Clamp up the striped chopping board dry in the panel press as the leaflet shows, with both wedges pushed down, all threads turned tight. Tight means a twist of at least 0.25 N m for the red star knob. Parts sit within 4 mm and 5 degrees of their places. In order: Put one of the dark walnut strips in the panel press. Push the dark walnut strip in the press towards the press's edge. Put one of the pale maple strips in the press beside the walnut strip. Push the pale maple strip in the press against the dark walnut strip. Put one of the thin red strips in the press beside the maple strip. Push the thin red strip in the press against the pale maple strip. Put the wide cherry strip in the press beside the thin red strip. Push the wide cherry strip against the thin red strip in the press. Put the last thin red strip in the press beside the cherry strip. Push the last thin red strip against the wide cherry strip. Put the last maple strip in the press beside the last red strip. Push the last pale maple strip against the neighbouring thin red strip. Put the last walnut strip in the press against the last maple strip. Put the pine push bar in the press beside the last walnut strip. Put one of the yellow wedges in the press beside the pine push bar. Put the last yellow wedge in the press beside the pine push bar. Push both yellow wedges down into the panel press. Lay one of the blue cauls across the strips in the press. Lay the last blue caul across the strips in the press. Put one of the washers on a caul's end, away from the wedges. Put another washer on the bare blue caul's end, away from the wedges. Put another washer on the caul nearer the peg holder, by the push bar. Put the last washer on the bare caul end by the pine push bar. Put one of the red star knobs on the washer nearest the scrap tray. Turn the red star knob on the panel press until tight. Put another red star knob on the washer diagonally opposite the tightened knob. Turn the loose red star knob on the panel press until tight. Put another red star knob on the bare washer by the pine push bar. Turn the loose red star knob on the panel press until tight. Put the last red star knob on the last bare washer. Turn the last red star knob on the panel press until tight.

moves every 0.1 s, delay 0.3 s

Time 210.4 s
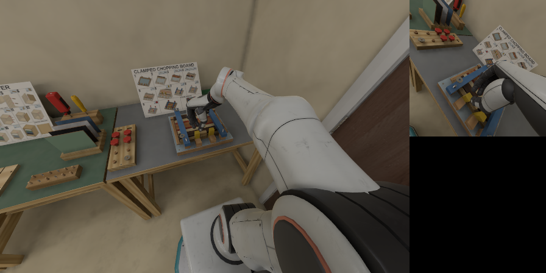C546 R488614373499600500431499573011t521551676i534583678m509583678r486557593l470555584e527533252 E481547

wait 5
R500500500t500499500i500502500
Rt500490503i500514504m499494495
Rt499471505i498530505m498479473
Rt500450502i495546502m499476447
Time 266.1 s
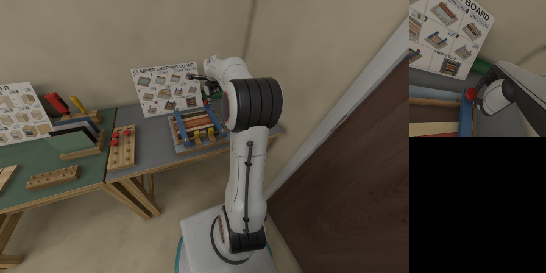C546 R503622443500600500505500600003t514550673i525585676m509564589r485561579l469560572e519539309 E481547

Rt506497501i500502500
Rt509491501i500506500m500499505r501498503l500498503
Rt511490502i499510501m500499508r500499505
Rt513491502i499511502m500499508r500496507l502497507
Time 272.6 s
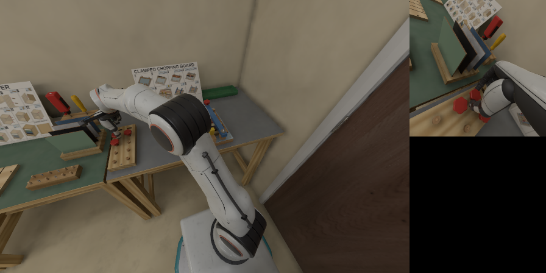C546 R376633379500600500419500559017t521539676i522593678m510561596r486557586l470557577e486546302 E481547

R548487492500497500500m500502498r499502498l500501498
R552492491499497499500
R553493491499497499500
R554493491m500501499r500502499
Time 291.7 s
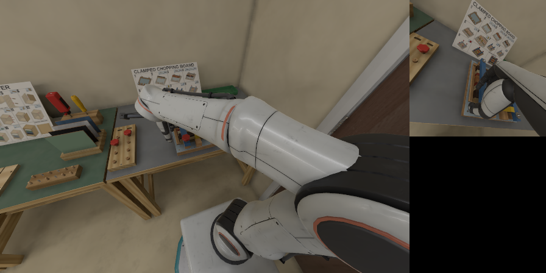C546 R454618365501600500493500600028t521532677i522601678m509562605r486557593l470555584e536532261 E481547

R447504503500482502500
R447505503500482502500
R447504503501482502500
R448504502501483502500
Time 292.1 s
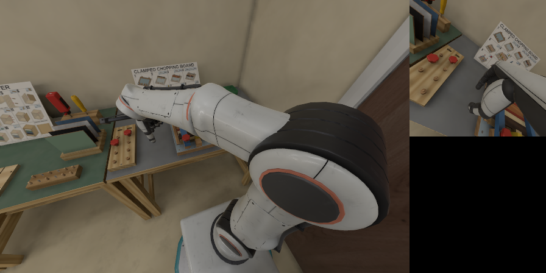C546 R434619365501600500470500595028t521532677i522601678m509562605r486557594l470556585e525531271 E481547

R446504502500482502500
R446504503500482502500
R448504503500482502500
R451504503500483503500
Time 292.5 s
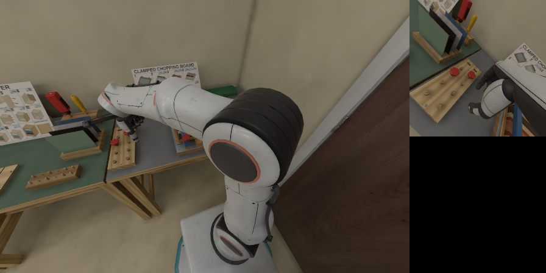C546 R408622366501600500443501582028t521532677i522601678m509562605r486557594l470556585e513532281 E481547

R457505503501486503500
R473508502501491502500
R488510500500496502500
R497506500
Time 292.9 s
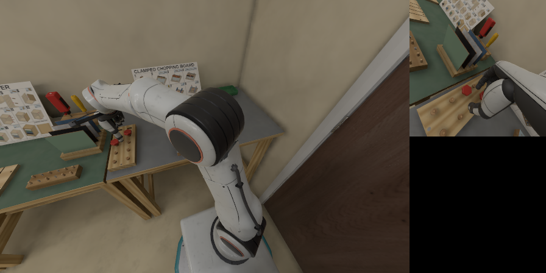C546 R385624367501600500424501565028t521532677i522601678m509562605r486557594l470556585e498537291 E481547

hold
R502499500
hold
hold
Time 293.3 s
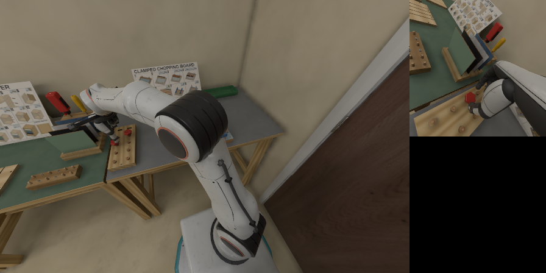C546 R380627367501600500420501560028t521532677i522601678m509562605r486557594l470556585e492540294 E481547

hold
R502498499
hold
hold
hold
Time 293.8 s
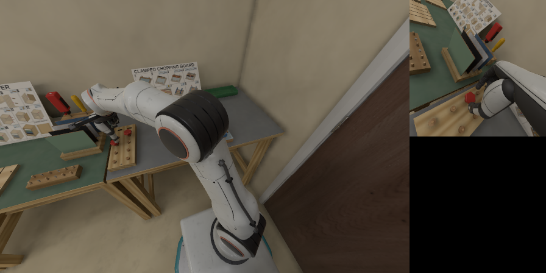C546 R380627367500600500420500560028t521532677i522601678m509562605r486557594l470556585e493540294 E481547

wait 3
R501505497500499500500
R501512495501498500500
R501514495
R501510498t500504499i500498500
R502506499t500507499i500492500
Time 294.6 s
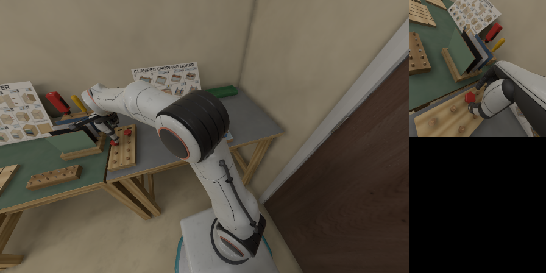C546 R380628367500600500420500560028t521532677i522601678m509562605r486557594l470556585e493540294 E481547

R502503500t500506500i500489500
R501500500i500495500
Rt500499500
Rt500504499i500497499m500500499r500500499l500500499
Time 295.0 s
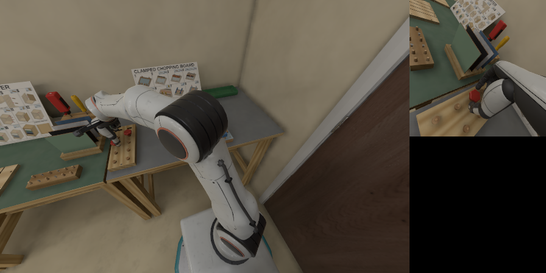C546 R380633366500600501419500559024t522535676i522599678m509561605r486557594l470556585e492540294 E481547

Rt501508498i501492498m500500496r500500496l500500496
R502497499t501511497i501490497m500500495l501500496
R503488499m500500495r500500496l501501496
R508479500t501511498i501490498m500500495r500500496l501501496
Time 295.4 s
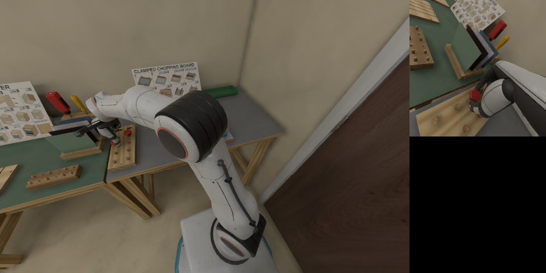C546 R380633366500600501419499559020t521537677i522594678m509561605r486557593l470556585e492540294 E481547

R525479502500501501500m500500496r500501496
R542485504500502500500m500500496r500501496l501501497
R552489505500503500500m500500496r500501496l500501497
R553491505499503500500
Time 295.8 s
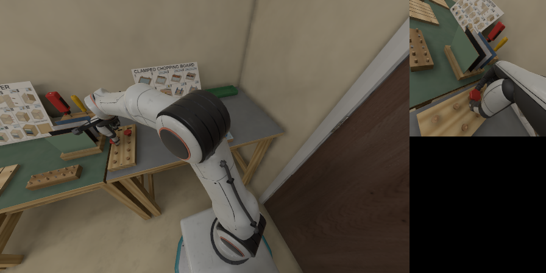C546 R381629366500600501419499559018t522538676i522593678m509562599r486557588l470556579e494539293 E481547

R555492505499503499500m500500496r500501496l500501497
R555492505
R555492505500502499500m500501497r499501497l500501498
R554492505500503499500
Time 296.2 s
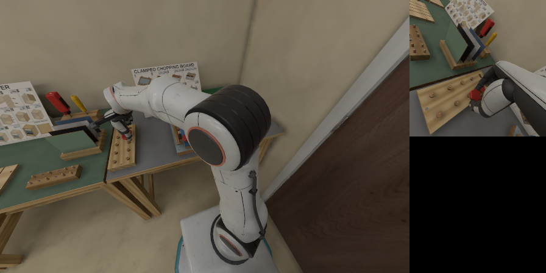C546 R401624368498600501421498562018t522539676i522593678m509562594r486558583l470558575e507534287 E481547

R555492505500503498500m500502498r499502499l500501499
R555492506499503498500
R555492506499503499500
R554492505500503499500
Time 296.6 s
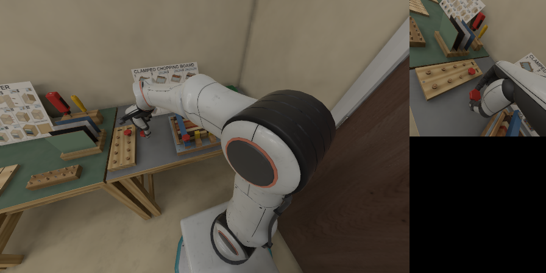C546 R424621371498600501424498565018t521539676i522593678m509563590r486559580l469559573e520531277 E481547

R554492505500503498500
R555492505499503498500
R555492506499503498500
R554492506499503498500
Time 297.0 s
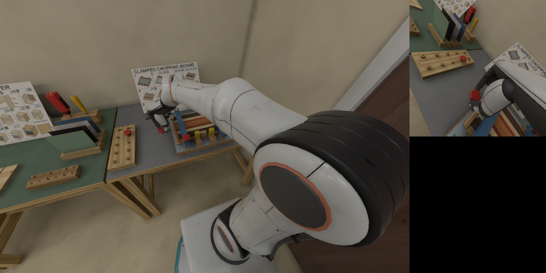C546 R444618373498600501426497568019t521539676i522593678m509564589r485560580l469560572e527531267 E481547

R555492505499503498500
R555493505500503498500
R555493505500503498500
R554492506499503498500
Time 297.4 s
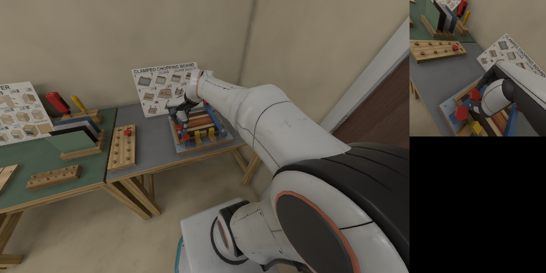C546 R469614376498600501430498571019t521539676i522593678m509564589r485560580l469560572e529532258 E481547

R554492506499503498500
R554492506499503499500
R553493505499503499500
R550495505499502498500
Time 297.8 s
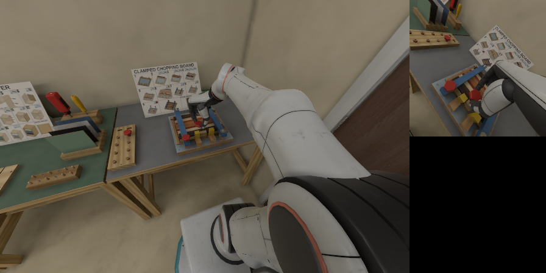C546 R492611378498600502433497574019t521539676i522593678m509564589r485560580l469560572e525533254 E481547

R537505504499502498500
R523515503
R511519502
R504518500
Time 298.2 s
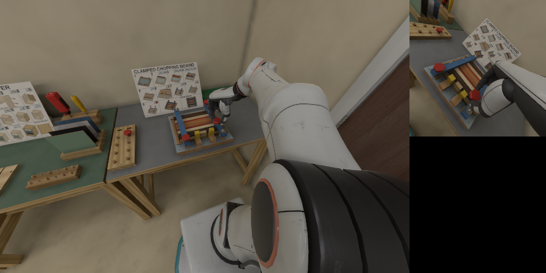C546 R512608380498600502436497576019t521539676i522593678m509564589r485560580l469560572e521532257 E481547

R501511499
R500503500
hold
hold
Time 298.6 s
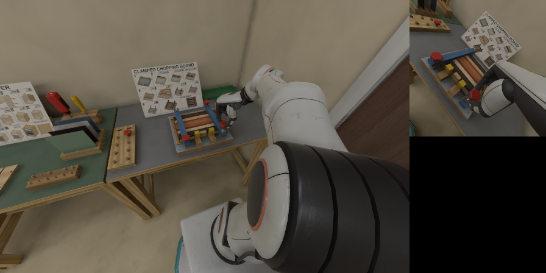C546 R520615381499600501437498577019t521539676i522593678m509564589r485560580l469560572e521532260 E481547

hold
hold
R500500500
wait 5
R500501499
R500503498500500499500
R500503497
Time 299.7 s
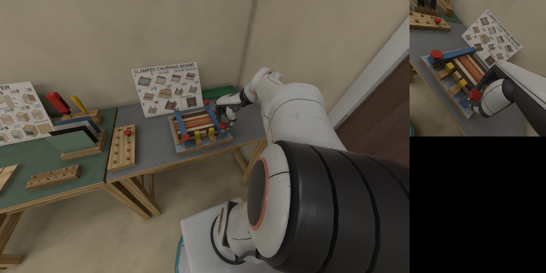C546 R520616381499600501437499577019t521539676i522593678m509564589r485560580l469560572e521532260 E481547

R500503497501500499500
R501504498
R501504499
R501505500
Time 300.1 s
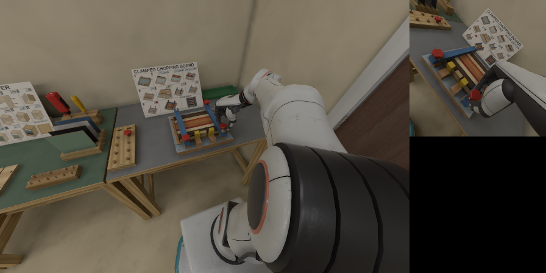C546 R520618380500600501437499577019t521539676i522593678m509564589r485560580l469560572e521532260 E481547

R500505500
R500504500
R500504500
R500503500
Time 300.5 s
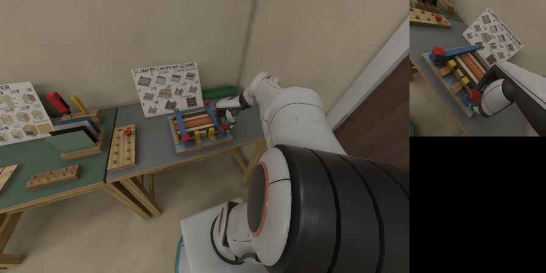C546 R521620380501600502437499577019t521539676i522593678m509564589r485560580l469560572e521532259 E481547

R500499500
hold
hold
hold
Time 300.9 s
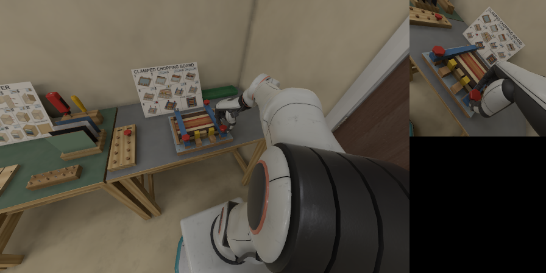C546 R521621380501600502437499577019t521539676i522593678m509564589r485560580l469560572e521532260 E481547

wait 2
R500500500500511500500t502515496i501487496m500500501r500501500
R500500500500522500500t503527492i503475492m500499502r500500501l501499501
R500500499500526500500t505539486i506464486
R500500499501525500500t505539486i507463486r500501500
R500500499501523500500t505540486i506462485m500501499r500501499l500500499
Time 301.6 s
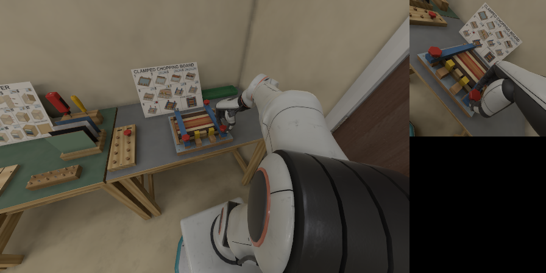C546 R521621380501600501442499581019t521538676i522592678m509564589r485560580l469560572e521532258 E481547

R498500499501521500500t507539486
R497500499501521500500t513538486i493463484
R498500500500521500500t520536486i490464483
R498500500500520500500t523536487
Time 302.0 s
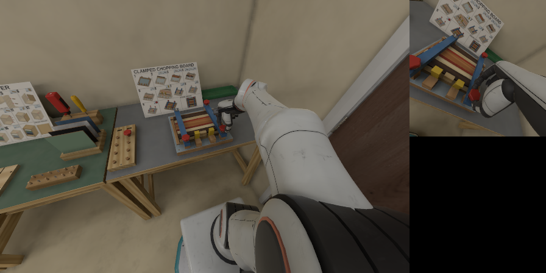C546 R521621380500600501479499598011t513543675i537588678m509564590r486561580l469559573e521534249 E481547

R499500500500520500500t523537486i497463483r500501499
R499500499500521500500t518535488i502469488l501501500
R498501500500521500500t512529491i504475492
R497501500500521500500t507523493i503480494
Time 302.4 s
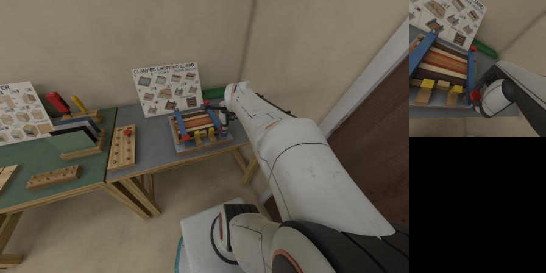C546 R521621380500600501511499599016t518540676i524591678m509564589r486561580l468559572e525535245 E481547

R497500501500518499500t503513497i501489497
R497500502500509499500t499501500i500498499l500499500
Rt499499500i500499500
R498501501t500499500i500501500
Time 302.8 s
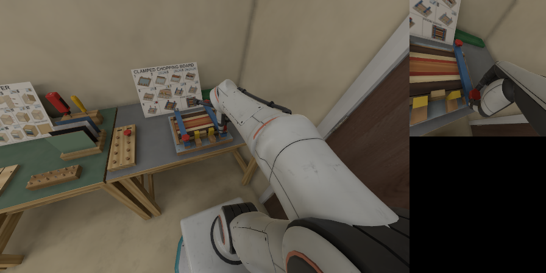C546 R521621380500600501538499593017t526540676i521592678m509564589r486562579l469560572e528535247 E481547

Rt501498500i500501500
Rt501498500i500501500
R500500499500500500500t500493500i501507500m500500503r500499502l501498503
Rt498494500i500508499m500501506r500497509l501498507
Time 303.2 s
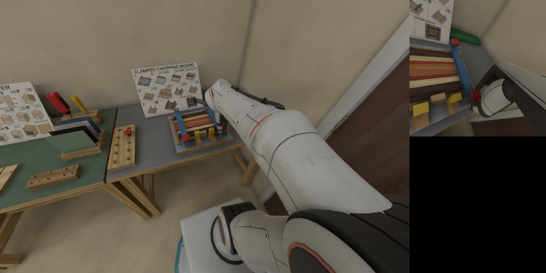C546 R521621380501600502545498589021t524538677i521595678m509564589r486562579l468559572e529534248 E481547

Rt497496500i500506499m500499507r500498506l501498505
Rt498500500i500501500m500500508r500496506l502497505
R499499506i500498500m499499508r500497505l501499506
R495499518499498500500m499499507
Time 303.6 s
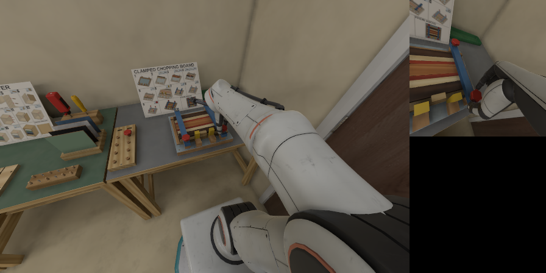C546 R521621380501600502545498589029t524532677i521600678m509564592r486560582l469557575e529534248 E481547

R494500526499496500500i500499500m500498505r500500503l500501504
R499500527499495500500m500500503r500501502
R507500523500496501500t500505499m500500502r500501502
R516500518500496500500t498507499r500501502
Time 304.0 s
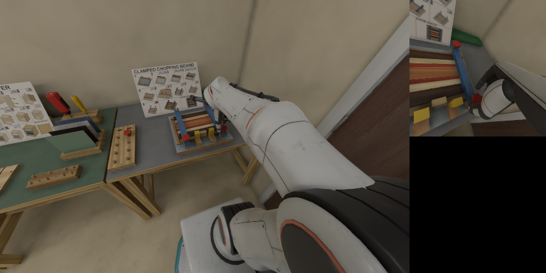C546 R519621385501600500543499590031t521529677i521601678m509562603r486556591l470555583e528533252 E481547

R522499510501496500500t496507499
R524500498501495500500t492505499
R521500486501495500500t490500500
R513501478501495500500t491495501
